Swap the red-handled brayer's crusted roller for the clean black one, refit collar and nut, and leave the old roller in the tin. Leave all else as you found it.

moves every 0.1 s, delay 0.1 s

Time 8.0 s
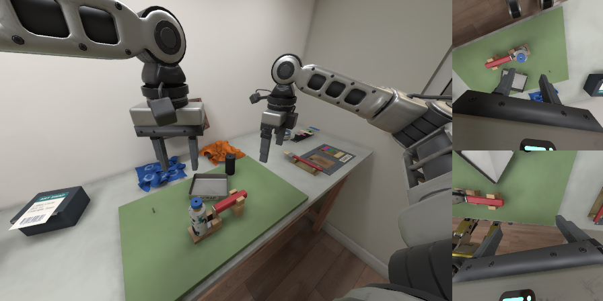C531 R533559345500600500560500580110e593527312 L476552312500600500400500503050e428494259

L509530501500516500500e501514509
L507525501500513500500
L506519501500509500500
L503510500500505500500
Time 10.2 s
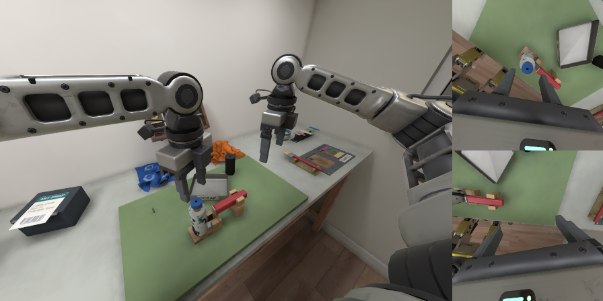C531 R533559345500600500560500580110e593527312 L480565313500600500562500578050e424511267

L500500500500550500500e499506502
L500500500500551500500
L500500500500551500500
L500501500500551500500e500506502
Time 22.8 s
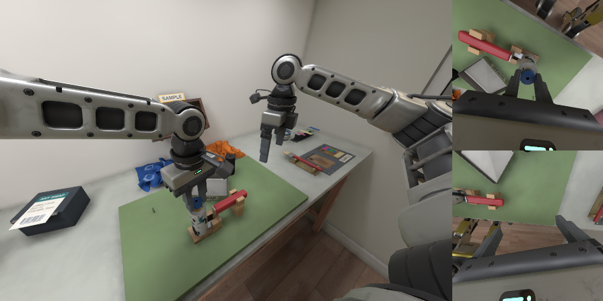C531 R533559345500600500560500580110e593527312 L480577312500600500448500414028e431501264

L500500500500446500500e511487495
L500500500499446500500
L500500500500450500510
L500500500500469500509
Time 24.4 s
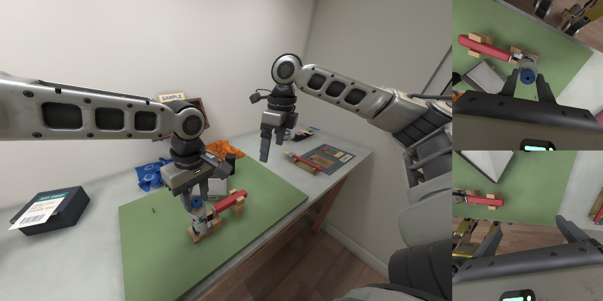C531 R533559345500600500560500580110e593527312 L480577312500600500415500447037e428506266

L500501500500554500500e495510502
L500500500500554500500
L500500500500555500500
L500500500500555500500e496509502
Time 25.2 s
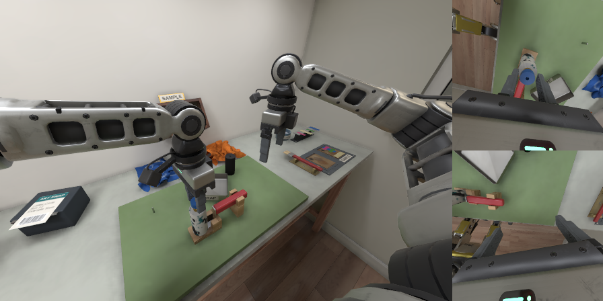C531 R533559345500600500560500580110e593527312 L480577312500600500455500589037e424514268

L500500500500554500500
L500500500500554500500e499507502
L500500500500554500500
L500500500500555500500
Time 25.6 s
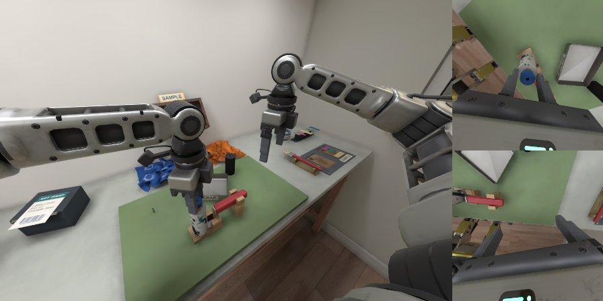C531 R533559345500600500560500580110e593527312 L480577312500600500535500594037e423518269

L500500500500555500500e499506501
L500500500500554500500
L500500500500554500500
L500500500500554500500e500504501
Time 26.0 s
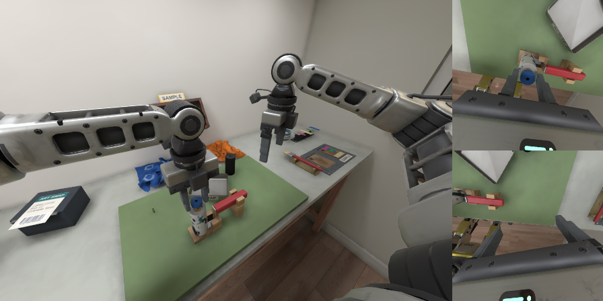C531 R533559345500600500560500580110e593527312 L480577312500600500593500537037e422521269

L500500500501554500500
L500500500500554500500
L500501500500551500500e500504501
L501500500500532500500
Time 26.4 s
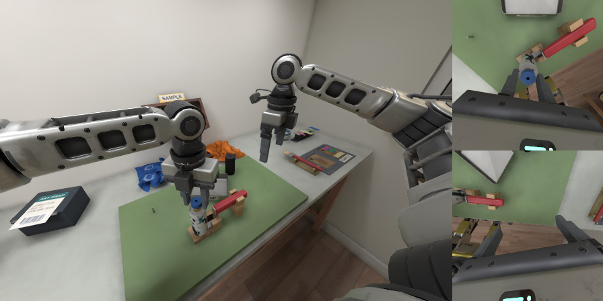C531 R533559345500600500560500580110e593526312 L480577312500600500591500458037e422523270

L500500500500511500500
hold
L500500500500499500486
hold
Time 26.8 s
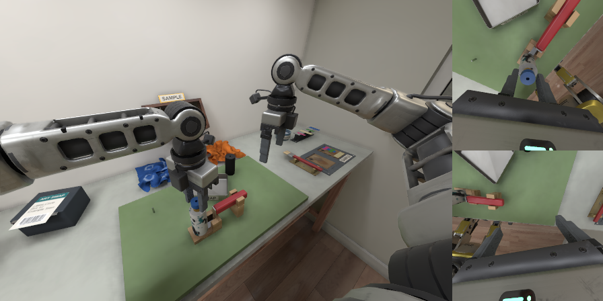C531 R533559345500600500560500580110e593527312 L480577312500600500581500442037e422523270

L500500500500500500500
hold
hold
L500500500500500500493
L500500500500500500504
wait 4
L500500500500477500500
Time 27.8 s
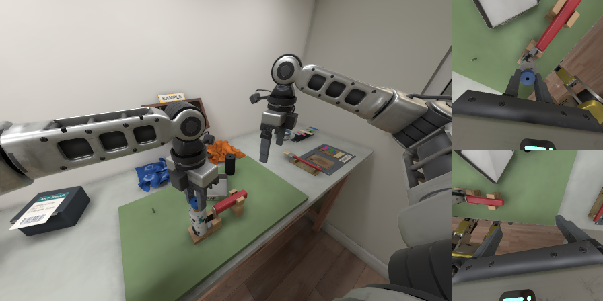C531 R533559345500600500560500580110e593527312 L480577312500600500581500442028e422523270

L500500500500454500500
L500500500500446500500e501493499
L500500500500446500500
L500500500500446500500
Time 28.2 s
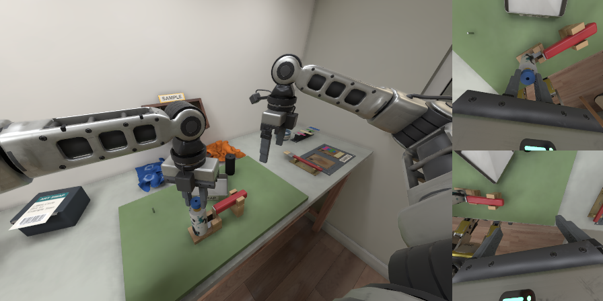C531 R533559345500600500560500580110e593527312 L480577312500600500600500503028e423521269

L500500500500446500500e501494499
L500500500500445500500
L500500500500445500500e501491498
L500500500501446500500
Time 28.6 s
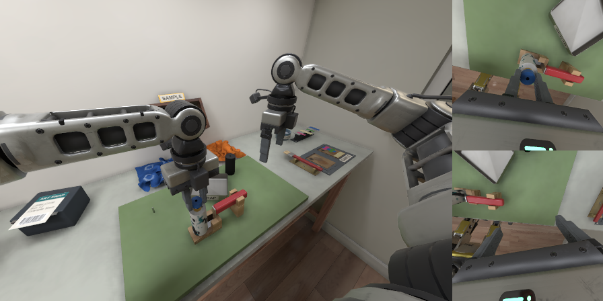C531 R533559345500600500560500580110e593527312 L480577312500600500565500576028e423518269

L500500500501446500500
L500500501500446500500e502493499
L500500501500446500500
L500500500500445500500
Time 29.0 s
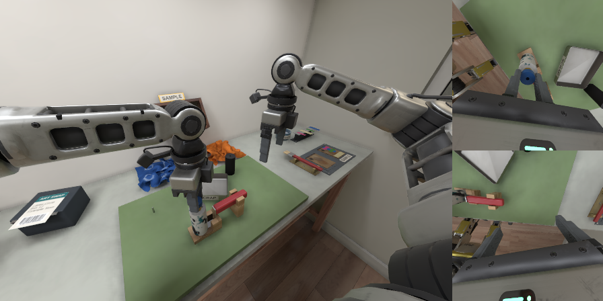C531 R533559345500600500560500580110e593527312 L480577312500600500489500599028e424515268

L500500500500445500500e503490498
L500500500500446500500
L500500500500446500500
L500500500500446500500e504489497
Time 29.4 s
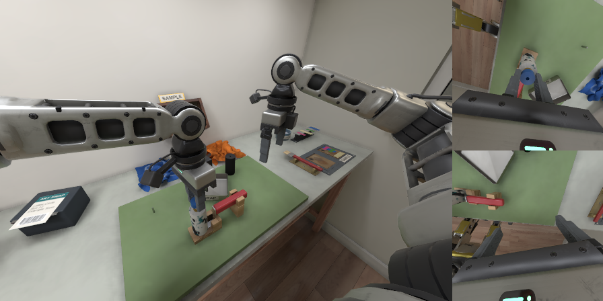C531 R533559345500600500560500580110e593527312 L480577312500600500419500559028e425512267

L500500500500446501500
L500500500500445501500
L500500500500445500500e506488497
L500500500500446500500
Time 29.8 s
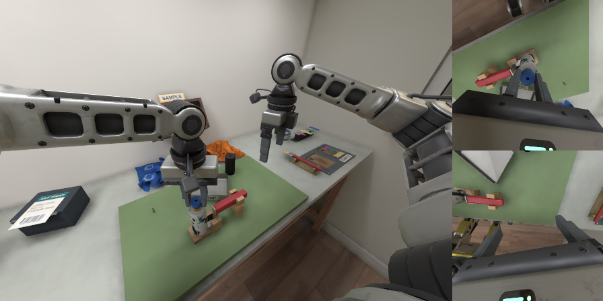C531 R533559345500600500560500580110e593527312 L480577312500600500402500480028e427506266

L500500500500446500500
L500500500499446500500e508488497
L500500500499446500500
L500500500500445501500
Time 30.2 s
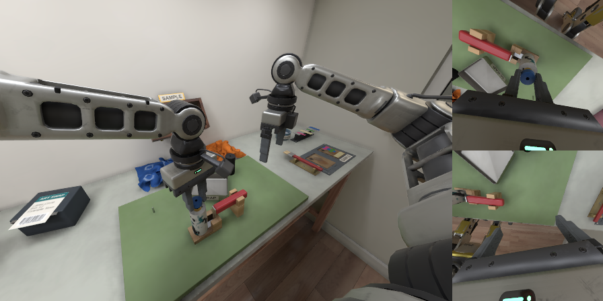C531 R533559345500600500560500580110e593527312 L480577312501600500448500415028e430501265

L500500500500445501500e512486495
L500500500500446500500
L500500500500450500510
L500500500500469500509
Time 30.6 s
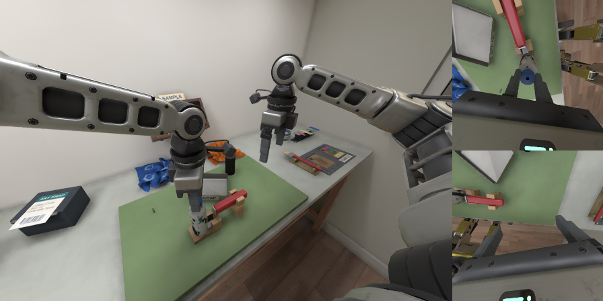C531 R533559345500600500560500580110e593527312 L480577312500600500527500404031e434496263

L500500500500493500500
L500500500500521500500e498503501
L500500500500544500500
L500500500500553500500
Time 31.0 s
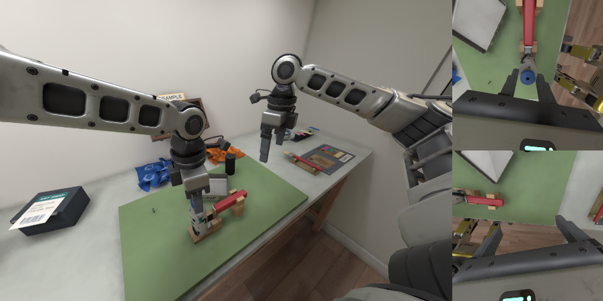C531 R533559345500600500560500580110e593527312 L480577312500600500522500402037e433497263

L499500500500554500500e490512505
L500500500500554500500
L500500500500554500500
L499500500500554500500e493511503
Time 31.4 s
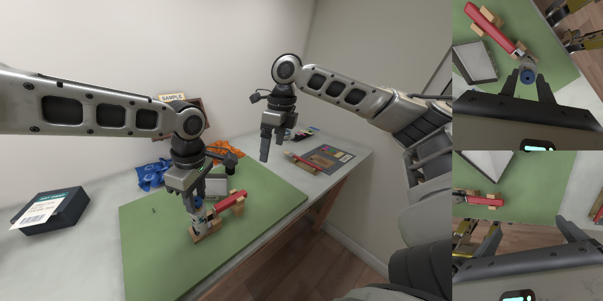C531 R533559345500600500560500580110e593527312 L480577312500600500443500418037e429504265

L500500500500555500500
L501500500500555500500
L500500500500554500500e495510503
L499500500500554500500
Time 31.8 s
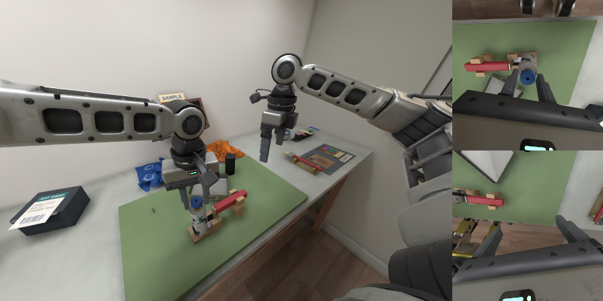C531 R533559345500600500560500580110e593526312 L480577312500600500401500486037e426508267

L500500500500554500500
L500501500500554500500e497509502
L500500500500554500500
L500500500500554500500
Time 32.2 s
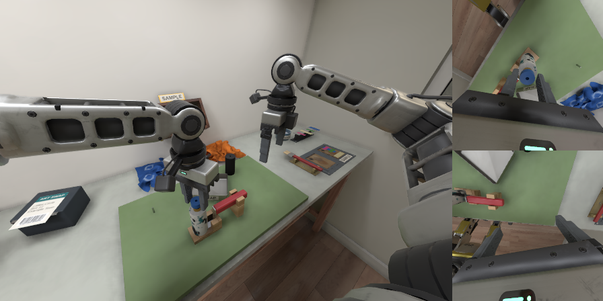C531 R533559345500600500560500580110e593527312 L480577312500600500423500564037e424513268

L500500500500554500500e498508502
L500500500501554500500
L501500500501554500500e498506501
L500500500500554500500
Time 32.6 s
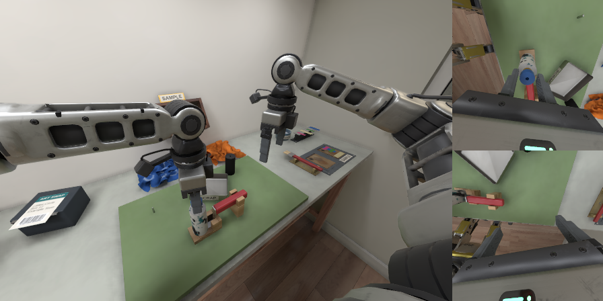C531 R533559345500600500560500580110e593527312 L480577312500600500494500600037e423517268

L500500500500555500500
L499501500500555500500e499506501
L500500500500554500500
L501500500500554500500
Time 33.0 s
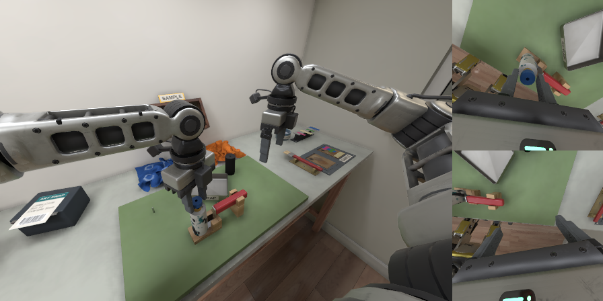C531 R533559345500600500560500580110e593527312 L480577312500600500570500572037e423519269

L500500500500555500500e499506501
L500500500500554500500
L500500500500554500500e499503500
L500500500500554500500
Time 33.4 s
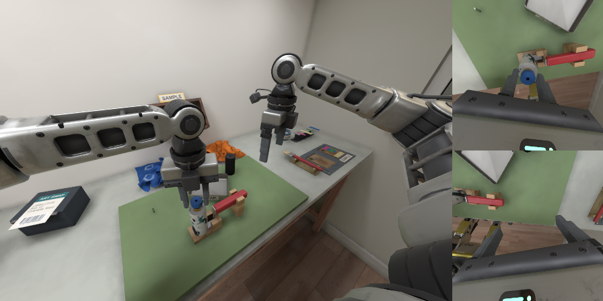C531 R533559345500600500560500580110e593527312 L480577312500600499600500497037e422522269

L500500500501551500500
L500500500500532500500
hold
L500500500500501500500
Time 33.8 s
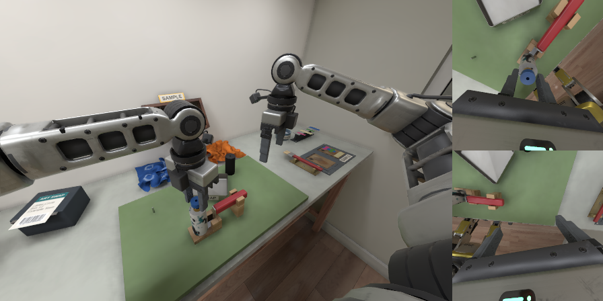C531 R533559345500600500560500580110e593527312 L480577312500600500581500442037e422524270

L500500500500500500486
hold
hold
hold
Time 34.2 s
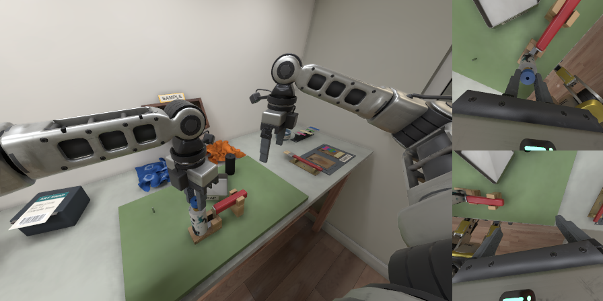C531 R533559345500600500560500580110e593527312 L480577312500600500581500442028e422524270

hold
L500500500500500500493
L500500500500500500504
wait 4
L500500500500477500500e500495499
L500500500500454500500
L500500500500446500500
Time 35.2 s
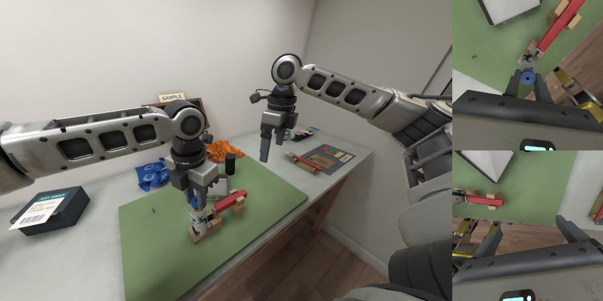C531 R533559345500600500560500580110e593527312 L480577312500600500593500463028e422522269

L500500500500446500500e500495499
L500500500501446500500
L500500500501445500500e501492499
L500500501500445500500
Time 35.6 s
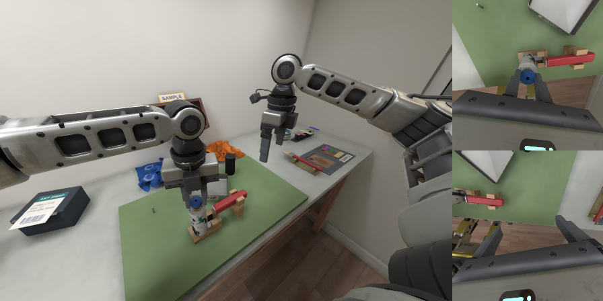C531 R533559345500600500560500580110e593527312 L480577312500600500590500543028e423520269

L500500501500446500500
L500500500500446500500e501491498
L500500500501445500500
L500500500500445500500
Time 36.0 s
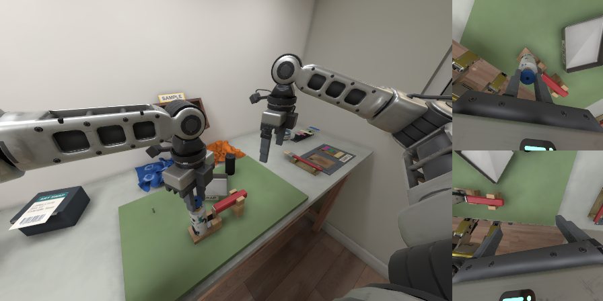C531 R533559345500600500560500580110e593527312 L480577312500600500530500596028e423517268

L500500500500446500500e503492499
L500500500500446500500
L500500500500446500500
L500500500500446500500e503490498
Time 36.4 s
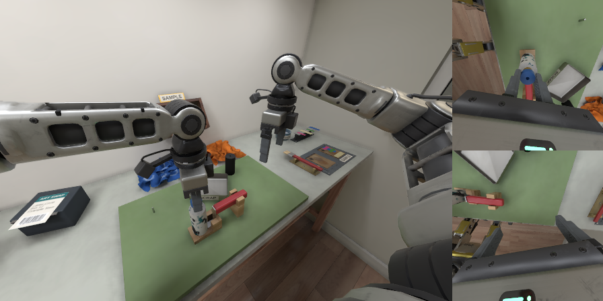C531 R533559345500600500560500580110e593527312 L480577312500600500450500586028e424514268

L500500500500446500500
L500500500500445500500
L500500500500445500500e505489498
L500500500499446500500
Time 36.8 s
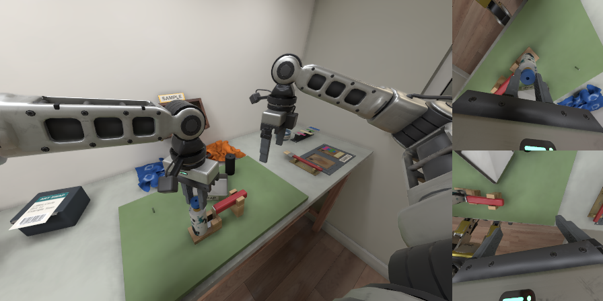C531 R533559345500600500560500580110e593527312 L480577312500600500402500521028e425509267

L500500500499446501500e507488497
L500500500500446501500
L500500499500446501500
L500500500499445500500e508488496
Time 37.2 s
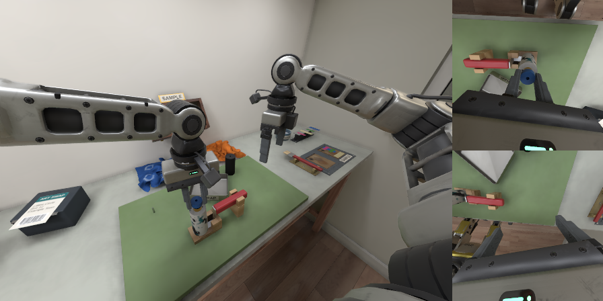C531 R533559345500600500560500580110e593527312 L480577312500600500418500443028e428505266

L500499500499445500500
L500499500500446500500
L500498499500446500500e510486496
L500498500500446500500
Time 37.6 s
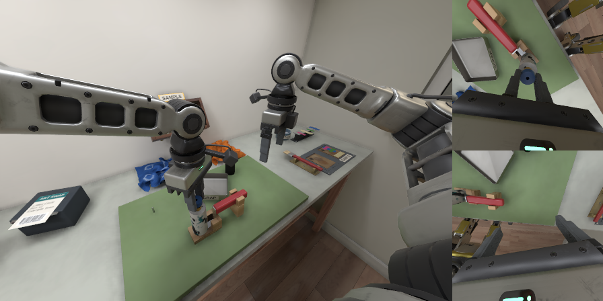C531 R533559345500600500560500580110e593526312 L480576312500600500487500401028e432499264

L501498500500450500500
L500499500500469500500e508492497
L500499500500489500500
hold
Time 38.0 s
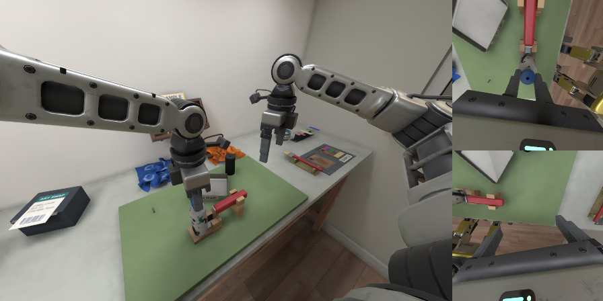C531 R533559345500600500560500580110e593527312 L480576312500600500544500410028e435495262

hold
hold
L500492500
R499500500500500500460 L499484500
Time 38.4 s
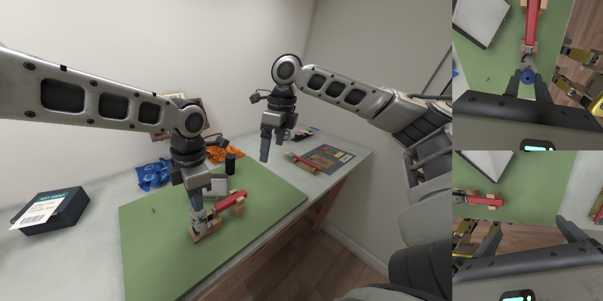C531 R533559345500600500560500580110e593527312 L480575312500600500544500410028e435495262

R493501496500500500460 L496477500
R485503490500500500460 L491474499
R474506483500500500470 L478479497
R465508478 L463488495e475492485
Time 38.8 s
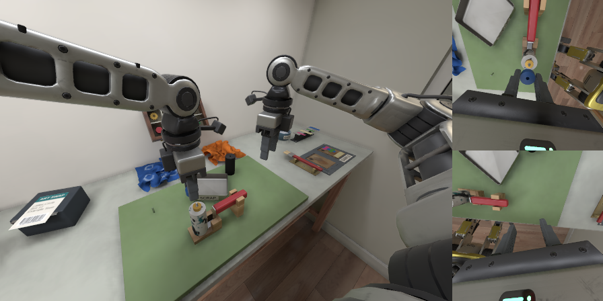C531 R527560341500600500560500580040e590526314 L475565312500600500544500410029e430491258

R459509475 L453495494e469494483
R457509474 L449498493e466498481
R457509473 L447500493e466501481
R458509473 L447500493e468502480
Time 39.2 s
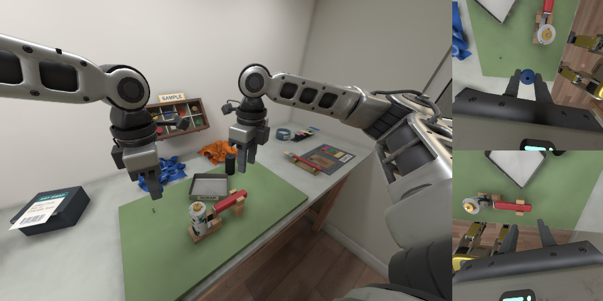C531 R508564330500600500560500580040e578524321 L454563309500600500544500410028e416490250

R458509474499500500500 L447500493e470503480
R458510474 L447500493e472505479
R459509475 L448500493e475506480
R462508477 L452500493e479506482
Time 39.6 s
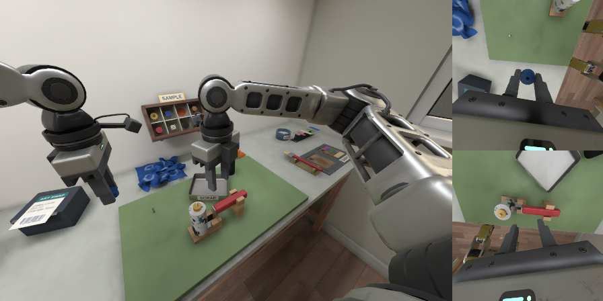C531 R490568318501600500560500580040e561522327 L430563306500600500544500410028e403492241

R471506482 L464499495
R481504488 L476499497
R491502494 L488500499
L496500500
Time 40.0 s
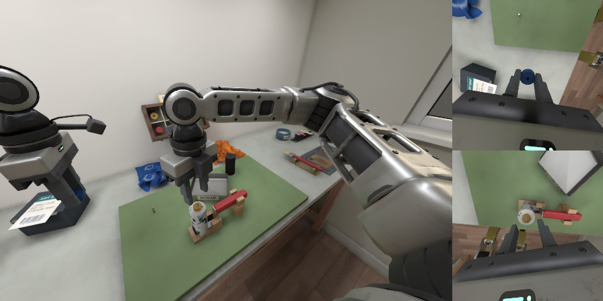C531 R480570312500600500560500580040e550522328 L419563304500600500544500410028e398494236

hold
hold
hold
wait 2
R500505500
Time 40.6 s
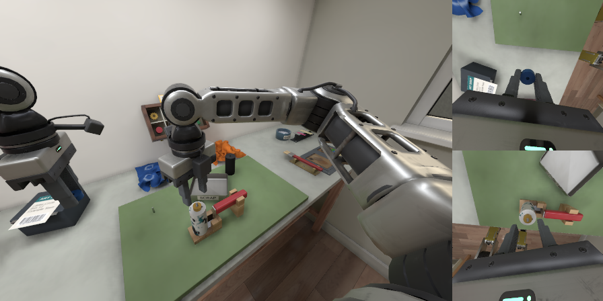C531 R480570312500600499560500580040e550522328 L418563304500600500544500410028e398494236

R500511500
R500516500e501505501
R500519501e501506501
R500517500e501506501
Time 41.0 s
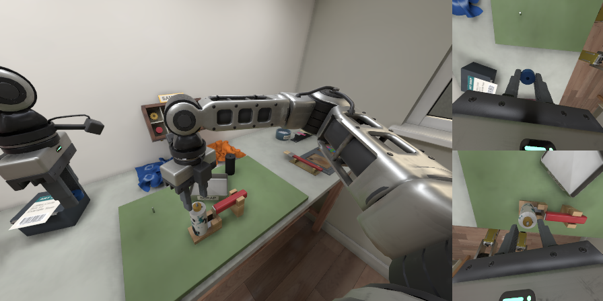C531 R480577313500600499560500580040e551524329 L418563304500600500544500410028e398494236

R500513500
R500507500
R500502500
hold
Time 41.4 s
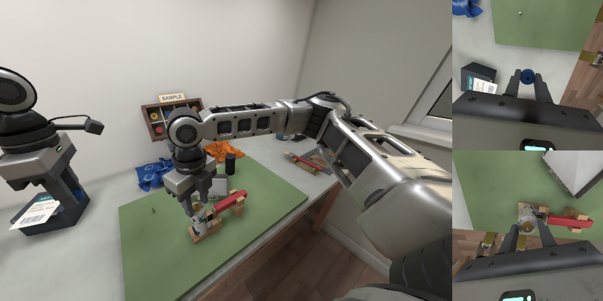C531 R480580312500600499560500580040e551526329 L418563304500600500544500410028e398494236

R500499500500500500474
hold
R500500500
hold
hold
R500500500500500500493
R500500500500500500504
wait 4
R500493500
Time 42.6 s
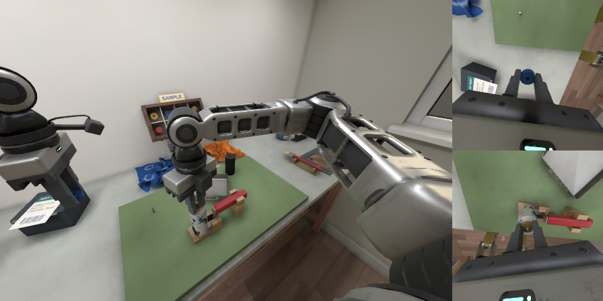C531 R480580312500600499560500580020e551526329 L418563304500600500544500410028e398494236

R500484500
R500478500
R499475500
R496473502
